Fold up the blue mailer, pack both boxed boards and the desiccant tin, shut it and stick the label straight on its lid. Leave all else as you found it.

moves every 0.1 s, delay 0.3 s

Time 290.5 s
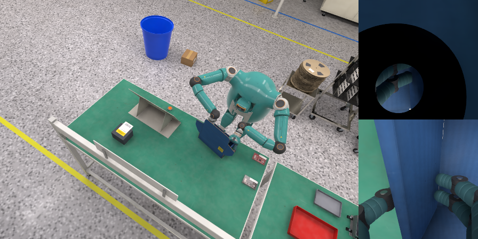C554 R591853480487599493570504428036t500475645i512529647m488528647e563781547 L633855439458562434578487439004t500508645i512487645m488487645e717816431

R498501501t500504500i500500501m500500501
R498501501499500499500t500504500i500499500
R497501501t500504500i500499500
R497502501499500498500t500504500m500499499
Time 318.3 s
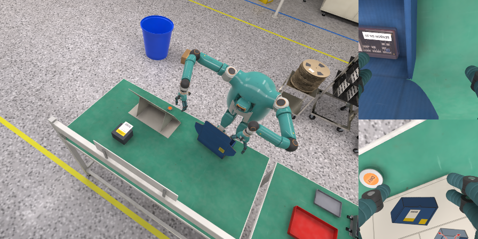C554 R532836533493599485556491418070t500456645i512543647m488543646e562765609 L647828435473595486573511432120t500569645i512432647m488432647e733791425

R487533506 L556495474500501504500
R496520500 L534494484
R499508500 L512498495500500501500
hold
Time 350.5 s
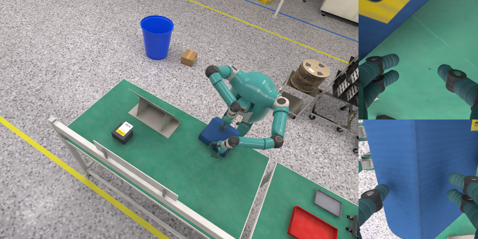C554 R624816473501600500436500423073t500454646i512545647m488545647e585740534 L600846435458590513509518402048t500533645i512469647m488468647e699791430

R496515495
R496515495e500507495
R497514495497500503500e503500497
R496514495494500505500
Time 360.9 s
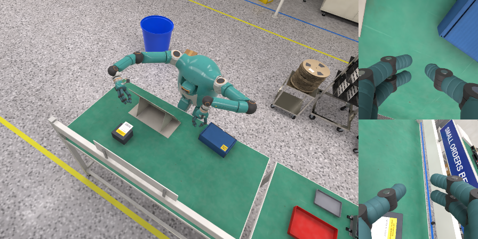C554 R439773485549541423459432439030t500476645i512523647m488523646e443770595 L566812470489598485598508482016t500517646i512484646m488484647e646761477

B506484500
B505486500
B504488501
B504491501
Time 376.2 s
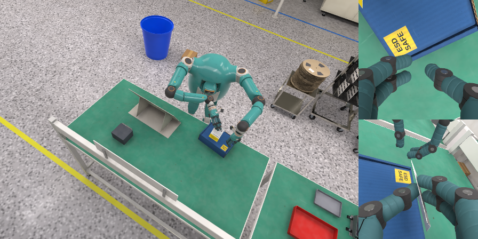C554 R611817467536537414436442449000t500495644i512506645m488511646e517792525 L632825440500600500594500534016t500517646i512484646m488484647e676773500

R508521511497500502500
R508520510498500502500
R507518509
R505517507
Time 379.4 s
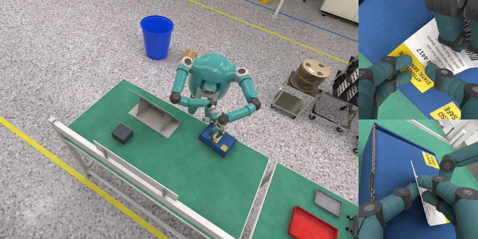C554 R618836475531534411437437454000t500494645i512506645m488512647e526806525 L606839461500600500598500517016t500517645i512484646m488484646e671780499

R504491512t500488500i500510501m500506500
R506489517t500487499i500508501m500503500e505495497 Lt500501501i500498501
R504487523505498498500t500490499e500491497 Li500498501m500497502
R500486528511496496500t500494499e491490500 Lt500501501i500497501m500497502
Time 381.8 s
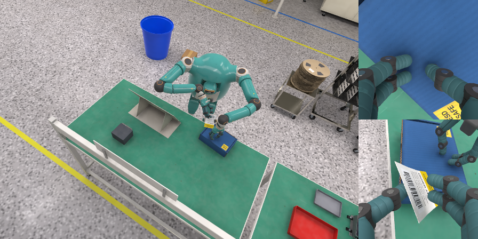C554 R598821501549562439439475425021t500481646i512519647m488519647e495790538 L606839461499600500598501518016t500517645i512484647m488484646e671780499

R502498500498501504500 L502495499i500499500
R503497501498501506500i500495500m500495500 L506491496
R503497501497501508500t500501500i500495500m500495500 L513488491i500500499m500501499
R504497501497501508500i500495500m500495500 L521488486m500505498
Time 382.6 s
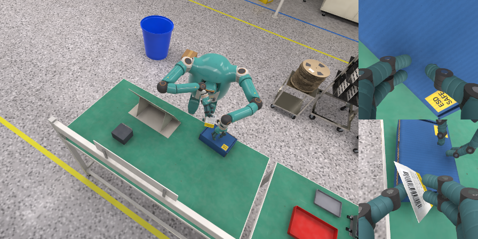C554 R600819501540564434441463428013t500481646i512511647m488512647e503785532 L613833457500600500598500518018t500517645i512484646m488481648e675777500

R501499500498501504500t500504499i500499499m500498499 L526491483e506492502
R500500499499501503500t500508497i500497497m500497497 L516495489
Rt500512495i500494496m500494496
R500500500t500506497i500497498m500497498 L500501500
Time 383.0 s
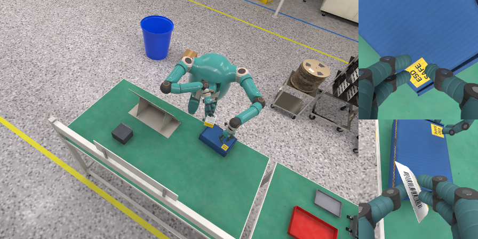C554 R600818501533565431444455431008t500481646i512506647m488506647e508782529 L625829448499600501598501518017t500517645i512484646m488484647e679775501

Rt500500501i500500501m500500501
Rt500501500i500499500m500499500
Rt500503500i500498500m500498500
Rt500503499
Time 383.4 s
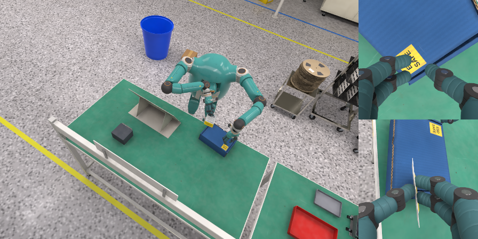C554 R600818501531565431444453431000t500488643i512503644m488503644e509782529 L628828446499600500598500518017t500517645i512484646m488484647e679775501

Rt500503499i500497499m500497499
Rt500505498i500495498m500495498
R500501501
Rt500506498
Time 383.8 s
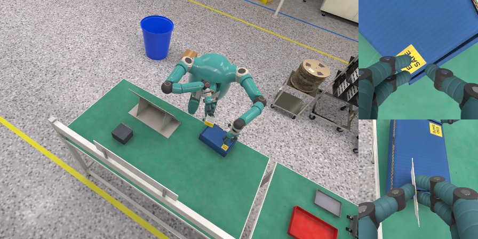C554 R600818501531565431444453431000t500488644i512503645m488503645e509782529 L628828446500600500598500518017t500517645i512484646m488484647e679774501

hold
hold
R500491500t500507498i500495498m500495498 L498500499502504505500t500495500i500504500m500506499
R501482498t500507497i500494498m500494498e501484500 L496500499504509510500
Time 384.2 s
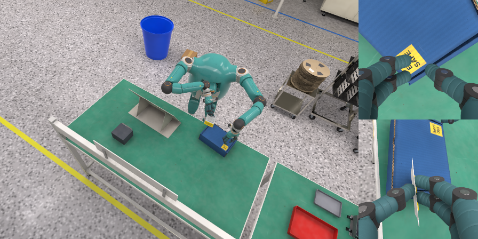C554 R600818501531565431444453431000t500489644i512503645m488503645e509782529 L628828446500600500598500518017t500517645i512484646m488484647e679775501

R505481490499501502500 L496501499505511513500t500495500i500504500
R508486482498503504500t500507497i500493497m500493497 L496501499506511513500t500495500i500504500m500504500
R511491475498504505500t500508497 L495501499506511513500t500495500i500504500m500504500
R512495470497505506500i500493497m500493497 L495502499505511512500t500495500i500504500
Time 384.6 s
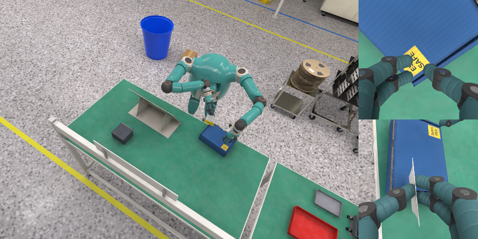C554 R600813501531565431444453431000t500489644i512503645m488503645e510777528 L627828446490599505599509510009t500513645i512487646m488488646e680777501

R513497469497505506500t500509496 L495501499505511512500t500496500i500504500m500504500
R514498469497504506500i500492497m500492497e525493493 L495501499505511513500t500497500i500504500m500504500
R513500469497504505500e524494494 L495501499505511513500i500504500
R512502470497504505500e522497495 L495501498505511512500t500497498i500502499
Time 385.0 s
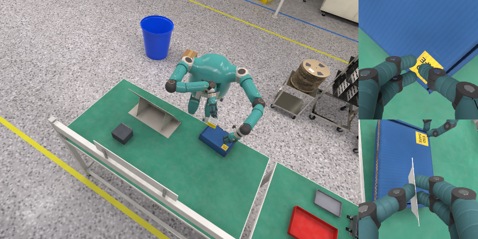C554 R605810489521565427444446437000t500489644i512502645m488503645e520774524 L624828446473595517596528495000t500507645i512491646m488492646e678781500

R510503473498503504500t500510496 L495501498504509510500t500492497i500505498m500505498
R508501478498502503500 L495500498503508508500t500488494i500508496m500508496
R507502481498502503500 L497501499503507507500t500490496i500506498m500507497
R504501488 L498500501502504505500t500498499i500501499m500501499
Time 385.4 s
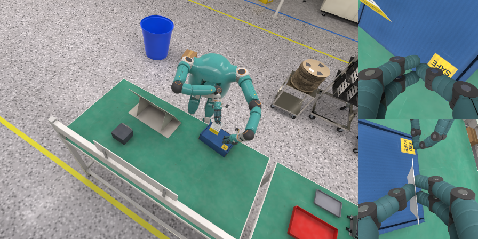C554 R610810475511564424445440442000t500489644i512502646m488502646e531772522 L622829446460587530587546483000t500505645i512494646m488495646e669783499

L499500501t500499500i500501500m500501500
R501500500 Li500501500
hold
Lt500499499
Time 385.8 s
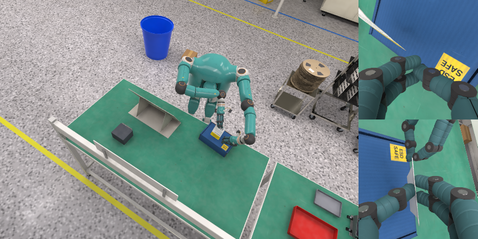C554 R612811468507562422446437444000t500489644i512502646m488502646e534773521 L620828446455581536581555478000t500503645i512495646m488495646e658783498

hold
hold
Lt500498499
Lm500502499
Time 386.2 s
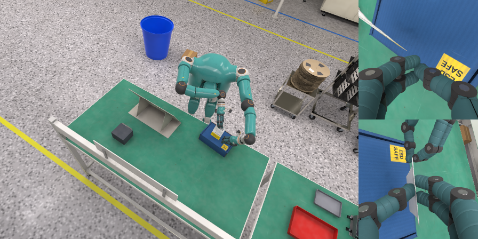C554 R612811468507562422446437444000t500489644i512502646m488502646e535773521 L620829446455582536581554478000t500504645i512494646m488495647e658783498

R500505500497500502500
R501514501491500506500
R503521503488500508500
R505522506490500506500e515509498
R505522508495500504500e513509499
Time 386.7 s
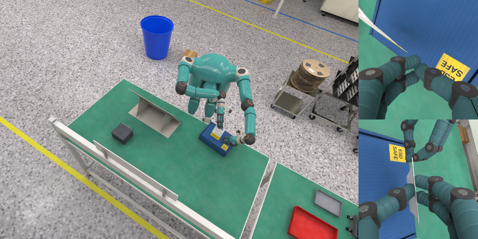C554 R612813468505558419449431448000t500489644i512502646m488502646e536774521 L620829446455582536581554478000t500504645i512495646m488495646e658783498

R507521510e512511499 L500500500
R508521511501500499500e510513499
R508521510e508514499
R508520509502500498500e507513500 Le492498500
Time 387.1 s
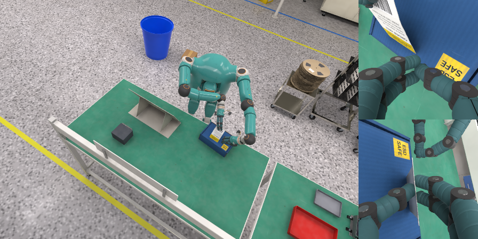C554 R615823471501551414454424455000t500489644i512502646m488502646e542779520 L620828446455582536581554478000t500504645i512495646m488495646e658782498

R506518508503500498500
R505517507
R504515506502500499500
R503511504
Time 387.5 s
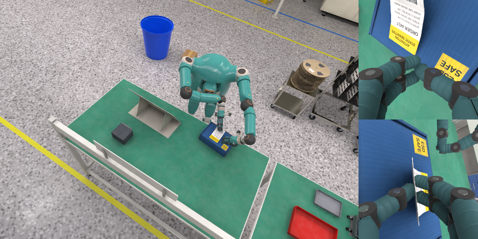C554 R618832475502553415451427453000t500489644i512502646m488502646e545784520 L620828446455582536581555478000t500504645i512495646m488495646e657782499

R502505502501500499500
hold
hold
L495503504
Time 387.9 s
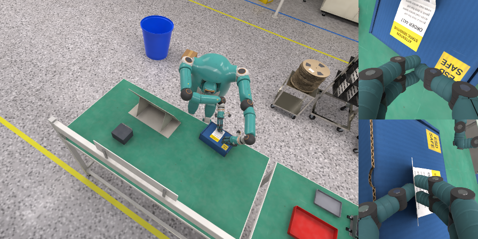C554 R620837477503555416451428451000t500489644i512502646m488502646e546788520 L620829446455582536581554478000t500504645i512495646m488495646e657782499

L491506508
L490507511500501500500
L487507512e519507501
L483509515
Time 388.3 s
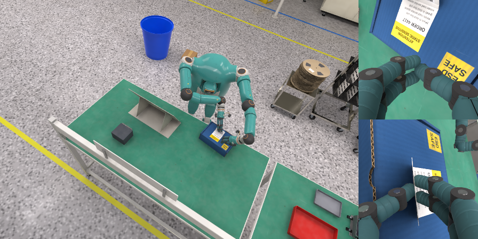C554 R620837477503555417450428451000t500489644i512502646m488502646e546788520 L618830447455582536581554478000t500504645i512495646m488495646e664785498

L483511516
L487510513
L492509508
L495508504
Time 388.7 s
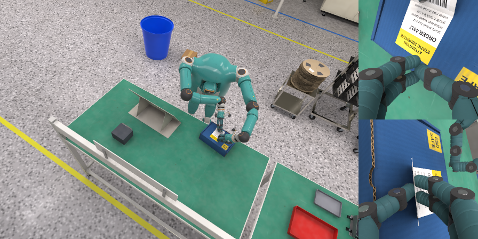C554 R620837477503555417450428451000t500489644i512502646m488502646e546788520 L612834454456582536581554477000t500504645i512495646m488495646e672789499

L497507502
L498507502
L498506501
L499503500
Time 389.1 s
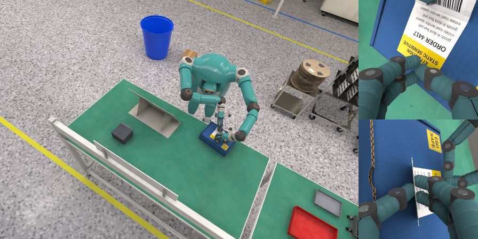C554 R620836477503555416450428451000t500489644i512502646m488502646e546788520 L609837456455582536581554477000t500504645i512495646m488495646e673792500

Lt500495498i500504498m500505498
Lt500491495i500508496m500509496
Lt500490495i500509496
R499499500503500498500t500505498i500496498m500495498 Lt500492496i500507497m500507497
R499498500509499494500t500501500i500499500m500499500e486497500 Lt500498500i500501500m500502499
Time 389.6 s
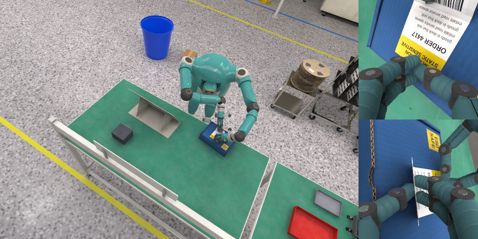C554 R620837477503555416450428451000t500489644i512502646m488502646e546788520 L609839457455582536581554477000t500502644i512495646m488495646e673793500

R498498499514498490500t500499500i500501500m500501500 Lt500499500m500501499
R497498497517498488500t500497500i500503500m500503500 Lt500501500i500501500m500501500
R496500495519497487500t500496500i500505500m500504500 Li500501500
R495501493520498487500t500493500i500511501m500511500e473503503 Lt500497498i500504498m500505498
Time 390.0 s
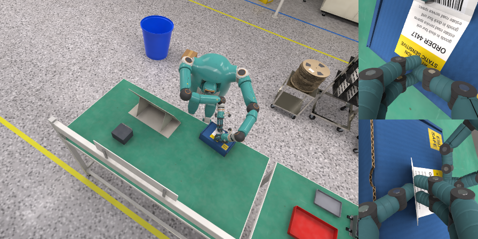C554 R620836477507562422447436445000t500488645i512502646m488503646e541788520 L609839457455582536581554477000t500502644i512495646m488495646e673792500

R494502493519498488500t500482500i500519500m500519500e478503503 L500501500t500495497i500505497m500506497
R494503492517498489500t500475499i500523500m500519500e481505503 L500501500i500506497m500506497
R495503492515499490500t500476499i500518500m500517500 Lt500499500i500501499m500502499
R497502495513500490500t500482499 Lt500500501i500500501m500501500
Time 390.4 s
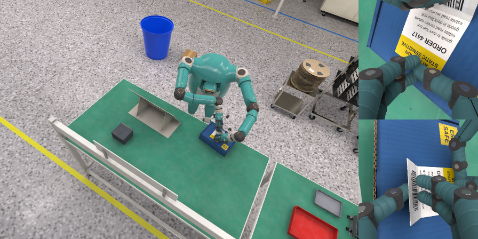C554 R618836476524578442439465429010t500482645i512509646m488510646e530789521 L609839457455582536581554477000t500502643i512495646m488495646e673793500

R498502496510500492500t500488499 Li500500501
R498503496507500495500t500501501i500497500m500497500 Lt500501500i500501500
R498504498505500497500t500511501i500492499m500493500 Lt500498498i500504498m500504498
R499505499503500498500t500517499i500489498m500490499 Lt500497498i500505498m500505498
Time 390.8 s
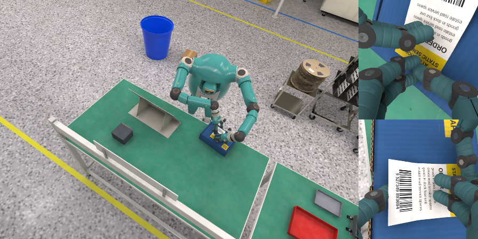C554 R616836473538583459436491423052t500459644i512529646m488527646e525792523 L609839457455582536581554477000t500502644i512494646m488495646e674793500

R500505500t500515498i500493498m500494499 Lt500496498i500505498m500505498
Ri500498499m500497499 Lt500500501i500500499m500501500
Rt500503501i500503501m500502501
Rt500499501i500505501m500503501
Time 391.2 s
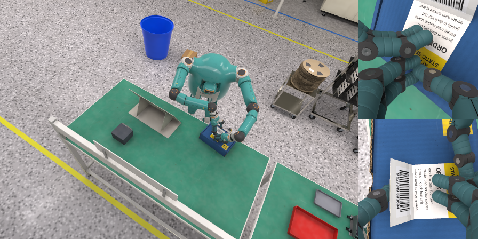C554 R616836472542583463437498423035t500470644i512521645m488523645e524793523 L609839457455582536581554477000t500502643i512495646m488495646e673793500

Rt500497502i500506502m500504502 Lt500499499i500503499m500503498
Rt500496501i500505501m500505502 Lt500498499i500504499m500504498
R501505502t500493501i500508501m500509502 Lt500498498i500505499m500505498
R502505503t500489501i500512501m500515502 Lt500501501i500501500m500501500
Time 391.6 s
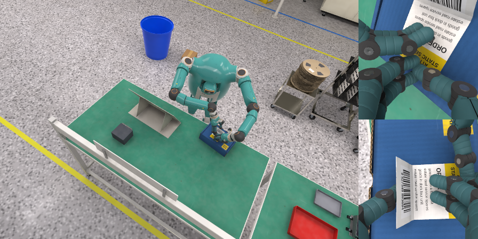C554 R616836472542583464437498423031t500474644i512523645m488523644e524794523 L609839457455582536581554477000t500502644i512494646m488494647e674793500

R502505503t500488501i500513501m500516502
R501505502i500509500m500516502
R501505502m500516502 Lt500498498i500503498m500504498
R501505502m500516502 Li500504498
